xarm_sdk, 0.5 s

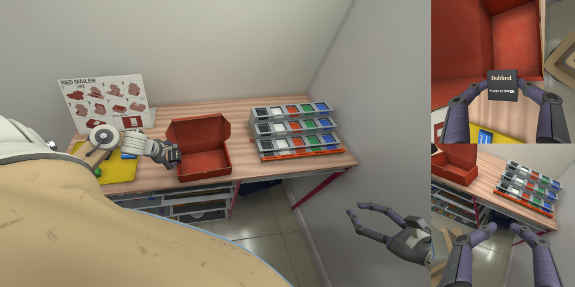R 394 -245 1128, 54 57 -62, 81 -55 20, 22, tips 0 -19 146, 0 19 147. L 318 393 1014, 47 -4 -88, -71 -61 -36, 48, tips 0 33 146, 0 -32 146. Base. Head 31 53. Camera 75 37 1615, 52 31 -80, 51 -86 0
right.set_servo_cartesian([394.2, -244.5, 1127.7, 161.7, -49.6, 70.2])
right.set_gripper_position(147)
right.move_thumb(0.0, -19.2, 145.8)
right.move_index(0.0, 19.1, 146.6)
left.set_servo_cartesian([318.1, 393.2, 1013.8, -158.0, -18.4, -56.6])
left.set_gripper_position(322)
left.move_thumb(0.0, 32.6, 146.0)
left.move_index(0.0, -31.8, 146.4)
base.move(0.0, 0.0, 0.0)
head.move(30.7, 52.7)

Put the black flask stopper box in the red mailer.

right.set_servo_cartesian([394.7, -244.1, 1127.6, 161.6, -49.5, 70.3])
right.set_gripper_position(152)
right.move_thumb(0.0, -19.3, 145.8)
right.move_index(0.0, 19.8, 146.7)
left.set_servo_cartesian([374.7, 374.8, 953.9, -156.0, -18.3, -56.6])
left.set_gripper_position(224)
left.move_thumb(0.0, 21.7, 143.8)
left.move_index(0.0, -16.7, 143.3)
base.move(0.1, -0.1, 0.0)
